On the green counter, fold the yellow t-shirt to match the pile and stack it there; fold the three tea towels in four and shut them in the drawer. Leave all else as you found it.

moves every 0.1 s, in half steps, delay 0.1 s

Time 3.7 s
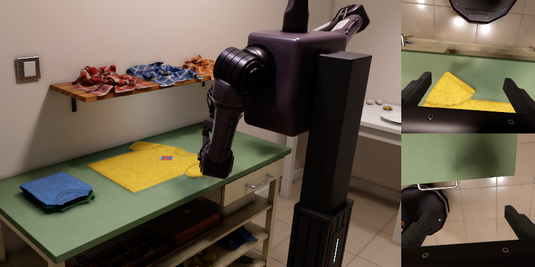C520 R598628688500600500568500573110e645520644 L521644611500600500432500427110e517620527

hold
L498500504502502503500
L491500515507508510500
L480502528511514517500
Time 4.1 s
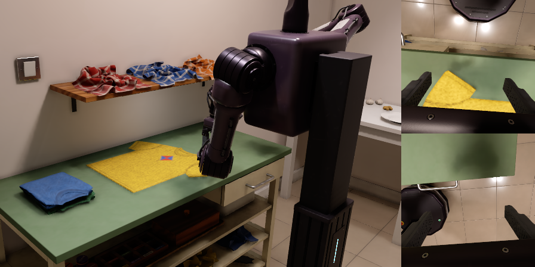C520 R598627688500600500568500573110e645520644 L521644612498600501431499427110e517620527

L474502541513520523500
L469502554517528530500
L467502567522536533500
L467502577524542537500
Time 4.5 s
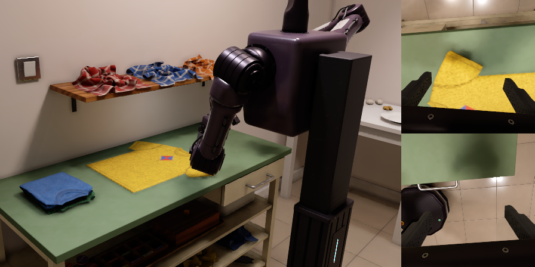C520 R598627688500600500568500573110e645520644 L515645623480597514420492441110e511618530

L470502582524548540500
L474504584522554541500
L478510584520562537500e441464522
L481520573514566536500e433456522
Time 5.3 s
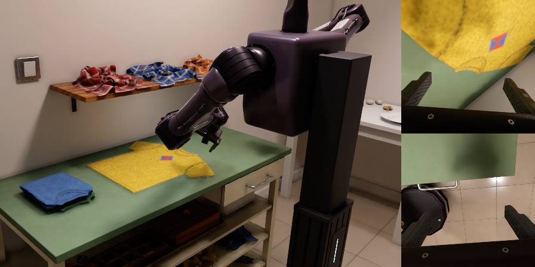C520 R597627688500600500568500573110e645520644 L503655654470575560414452518110e485602539

L423566462472554511500e442432510
L402560438466544506500e447430506
L387548419461534502500e453428505
L377532404458522499500e460430505
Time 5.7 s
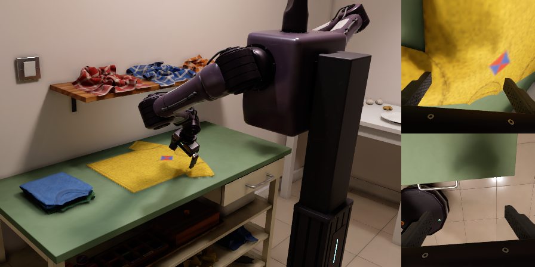C520 R597627688500600500568500573110e645520644 L484669645485586550432455558110e472588540

L374512396458512494500e465432501
L379492393461504492500e470436498
L390478395463498491500e478438500
L404468401467492490500e484448501
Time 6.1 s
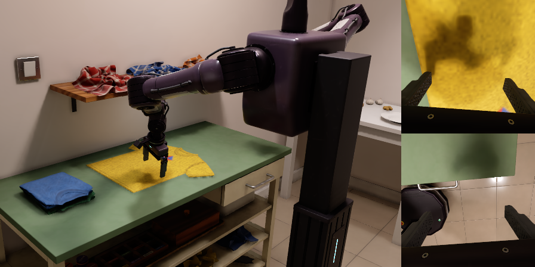C520 R597627688500600500568500573110e645520644 L457671622492597523436477574110e463573539

L420462411473488492500e488456500
L439462425480488492500e490464499
L453466440484488494500e494472499
L466474455489490495500e497482502
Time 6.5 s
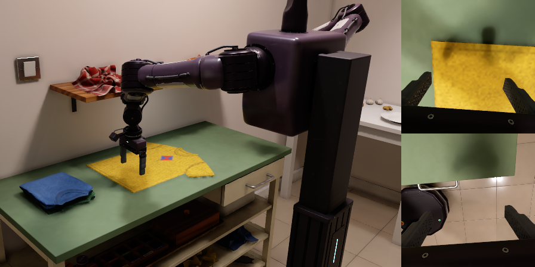C520 R597628688500600500568500573110e645520644 L441663605498600505429495570110e459562537

L481482474493494497500e502488506
L493492486
L501498494
hold
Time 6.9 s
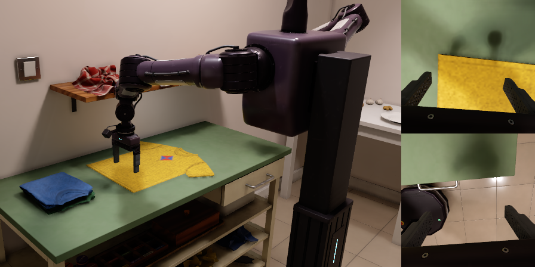C520 R597627688500600500568500573110e645520644 L437660600500600500426500568110e458559536

hold
hold
hold
L501498494
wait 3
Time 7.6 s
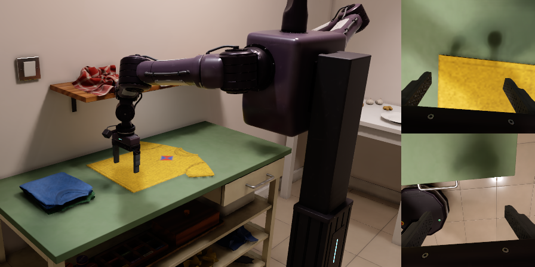C520 R597628688500600500568500573110e645520644 L437660600499600500426500568110e458559535

R495500496500488500496 L501498497499500498496
R488502493500474500492 L501500497499500498492
R477508491500470500500
R467510490500470500488 L501502497500500500488
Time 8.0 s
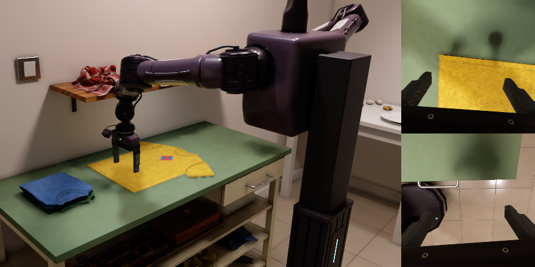C520 R596628688500600500561500580110e644520645 L437660600500600499426500568110e458559536

R456514488500470500500
R448516486501470502496 L499502498502500499496
R440520485501470502500 L499502498
R431524486500470500496e427490534 L499502498501500502496
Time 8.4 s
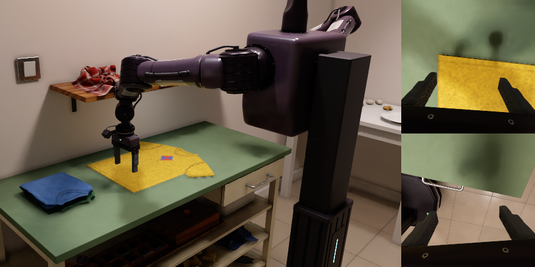C520 R587632686500600500541500591094e639522649 L437661600500600500427501568094e458559536

R424526483500470500500 L499504498
R417528480500470500496 L499506498500500500496
R413530481501470502500 L499504498
R410532480501470502496 L500504500500500500496
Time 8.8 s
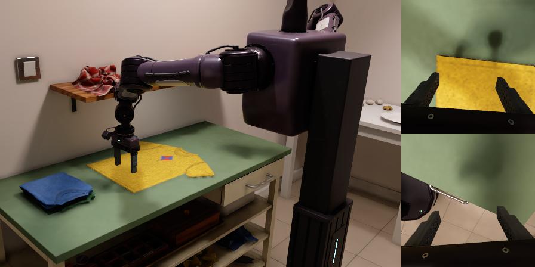C520 R570638683501600500518500598086e622521656 L437662600500600500427500568086e459560537

R410534480501470502500 L502504499
R409534481501470502496 L499506498500500500496
R409534481500470500500 L498506497
R407536479500470500496 L501506497500500500496
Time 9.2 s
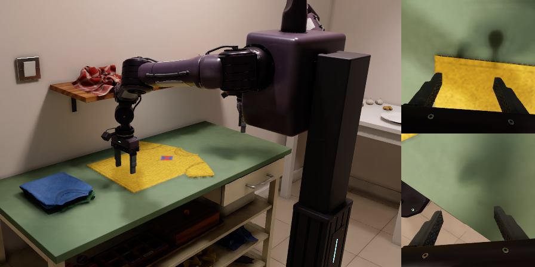C520 R550646679500600500495500600078e601523660 L436664601500600500426500568078e459561538

R431526483501476502500 L501506497
R470510491 L499506498
L502502499
hold
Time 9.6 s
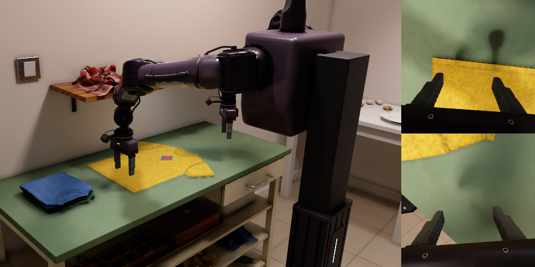C520 R535652676501600500479500598074e586527659 L435666601500600500426500568074e460562539

hold
hold
hold
hold
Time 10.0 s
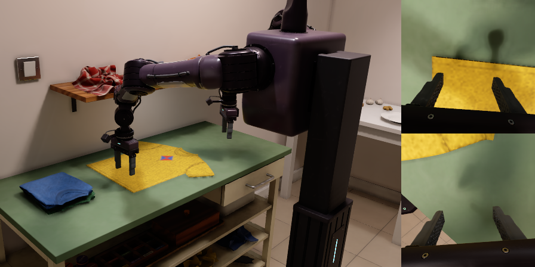C520 R535652677500600500479500598074e586527659 L436665602500600500427500568074e460562539

R502496496
hold
hold
hold
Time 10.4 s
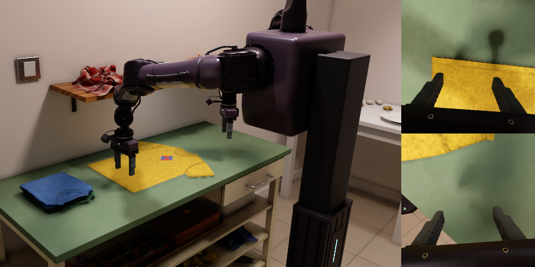C520 R535651676500600500479500598074e586527659 L436666601500600500427500568074e460562539

hold
R502496499
R504492502499500503500
R504488507499502503500
R508482512499504503500
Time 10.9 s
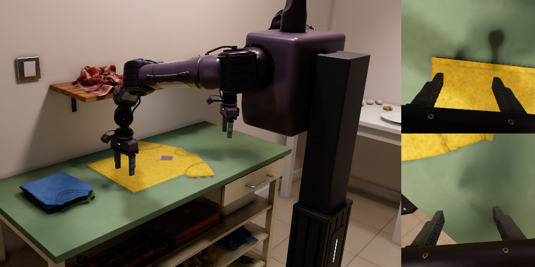C520 R536651677499600500479500598074e587527659 L436666601500600500427500568074e460562539

R510476515499506506500
R512472518498506508500
R513466523498506511500
R515462523498508511500
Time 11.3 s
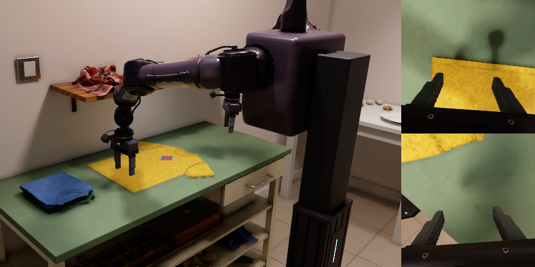C520 R538645681494600499483500599074e593524660 L436666601500600500426500568074e460562539

R515458523496508512500
R515456523495510515500
R517454522495510518500
R519450521494510520500e561494491
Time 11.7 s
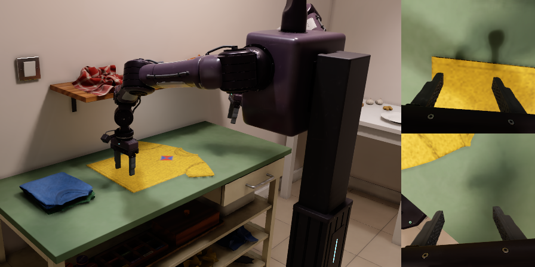C520 R541636687483598497490502600074e606522659 L436666602500600500426500568074e460562539

R518448520495510522500
R517448515495512525500
R518450512493512526500
R519454511494514523500e564518484
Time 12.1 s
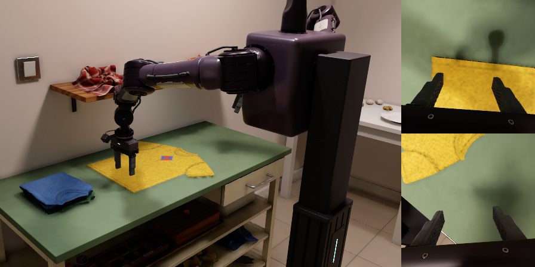C520 R545625691465594495498505600074e623522656 L436665602500600500426500568074e460562539

R519458511494514523500e557516481
R517464508493516522500
R518474505493518519500
R516480502492518517500e541536485
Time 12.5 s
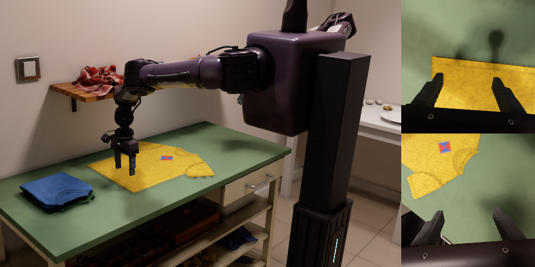C520 R549617694449586495508511599074e638528652 L436666602500600500427500568074e460562539

R509486496489516517500e530530487
R502488492488514515500
R495494484487512516500
R488500479487512516500
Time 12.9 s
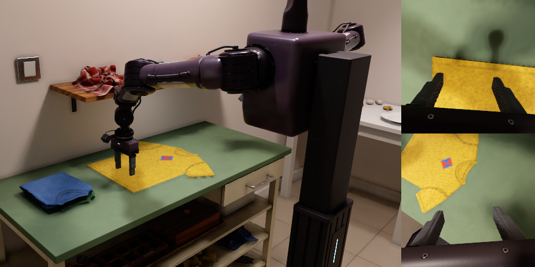C520 R549615694438578495518521596074e647537648 L436666601500600500427500568074e460562540

R482508476488508515500e512558497
R477518472489504512500e503572501
R474534467488500508500e492580503
R471548464489496505500e481578508
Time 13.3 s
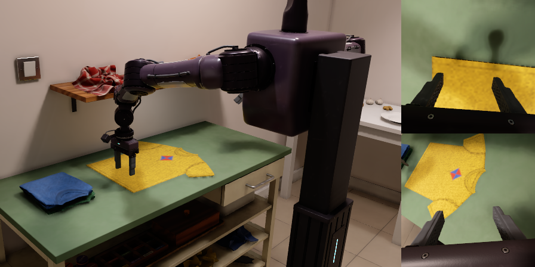C520 R544618690430571491520532592074e650549647 L436666601500600500427500568074e460562540

R460554461492490503500e465574516
R455566453494486499500e454574518
R450568446497482495500e444568520
R449568440500476493500e437558520
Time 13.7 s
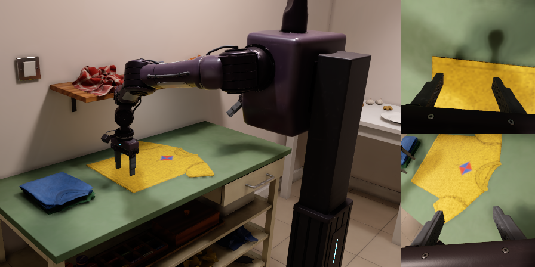C520 R535632681431569480512538592074e644564650 L436666602500600500427500568074e460562540

R445560438504472492500e427544524
R447554437507468488500e420536524
R449546438509466489500e416526524
R453538443513464487500e414512523
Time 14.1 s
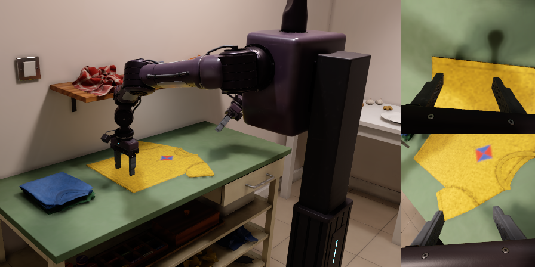C520 R523646668442575468493535593074e630574654 L436666601500600500426500568074e460562539

R460530450516464487500e414500523
R466524460517464486500e412494519
R473520470522464486500e414488516
R478514481523464485500e421478511
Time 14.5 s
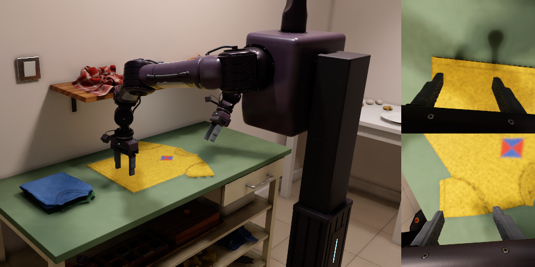C520 R514653659459584464470525592074e613574659 L436666601500600500426500568074e460562539

R485508491523466485500e425472509
R488502500524468486500e430472506
R492496510524470486500e430470503
R494492516524472486500e435468500
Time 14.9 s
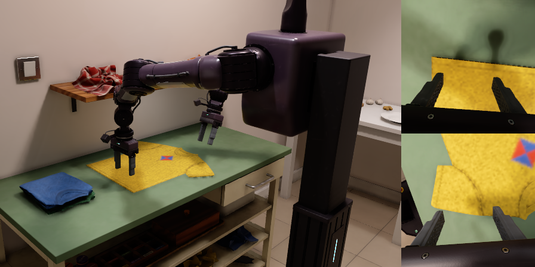C520 R511654658478593472449514585074e597569661 L436666601500600500426500568074e460562539

R497488521523476487500e440466499
R499486524523478487500e447468496
R500484526521480488500e453470495
R500484526519484490500e460474493
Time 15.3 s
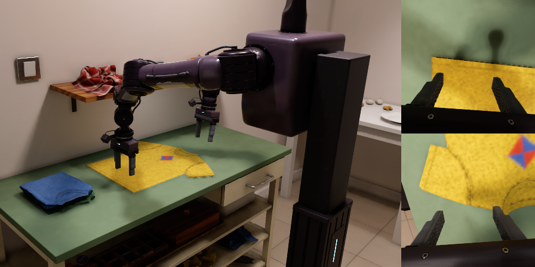C520 R510652663491599485435505576074e587561661 L436666601500600500427500568074e460562539

R500482526516488492500e462478494
R500484522514490493500e468478492
R502486518513492494500
R502488511508494495500
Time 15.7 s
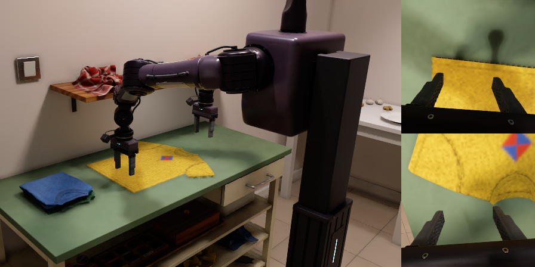C520 R509649669498600497428501570074e580555660 L436665601500600500426500568074e460562539

R503492508505496497500
hold
hold
R501506497500500500497 L502500496502500499497
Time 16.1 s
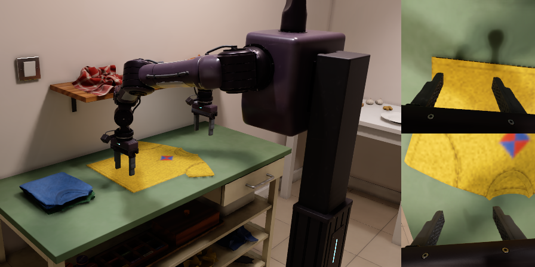C520 R510648671500600500427500568074e579554660 L436666601500600500427500568074e460562539

R498514497 L502502496
R495524496 L502506499
R492534498 L502510499
R492546498501500502492 L501512497
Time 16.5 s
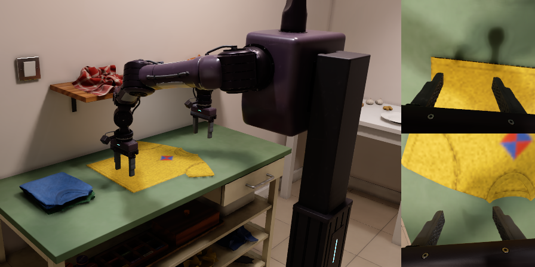C520 R508652671500600500427500568071e577555659 L436667602501600500427500568071e460563539

R489552498501500502491 L501514497500500500491
R489554498 L503516498
R489552498500500500497 L502516496500500500497
R489550498 L501516497
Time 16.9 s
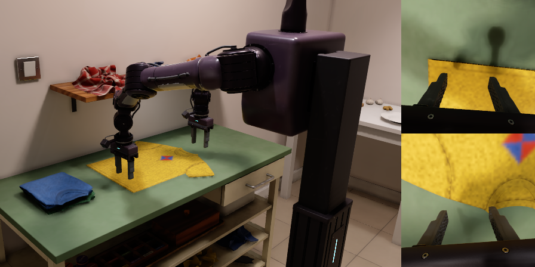C520 R506664671500600500427500568059e572562656 L436671602501600500427501568059e462565541

R492548498501500502497 L502516499501500502497
R494540499 L503516498
R499530498 L502514496
R501522497 L503512498
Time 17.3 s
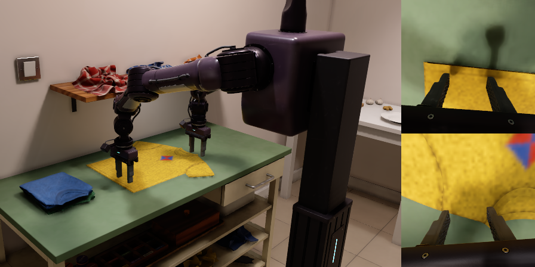C520 R503674671500600500426500568056e567568652 L435675602500600500427500568056e463567542

R501516497 L503512498
R502512496 L502512496
R503512498 L502512496
R503508498 L503510498
